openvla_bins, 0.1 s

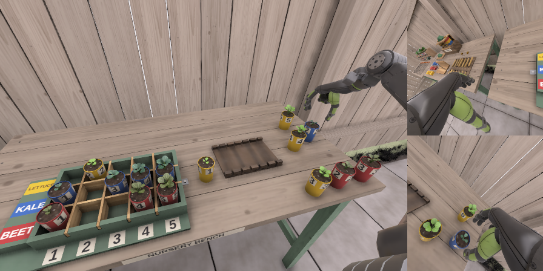R 421 -87 667, -1 78 62, -43 -56 70, 68, tips 15 5 124, 24 88 126, 6 88 125, -10 40 66, -22 39 60. L -556 183 168, 0 78 62, 87 31 -39, 96, tips 15 12 123, 21 -106 124, 4 -106 125, -13 -107 122, -28 -104 102. Base. Head -25 38. Camera 1286, 0 -79 -61

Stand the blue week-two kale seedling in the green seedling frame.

128 136 133 128 128 128 181 128 128 128 128 128 128 128 128 128 128 128 128 128 128 128 128 128 128 128 128 128 255 128 128 128 128 128 128 128 128 128 128 128 128 128 128 128 128 128 128 128 128
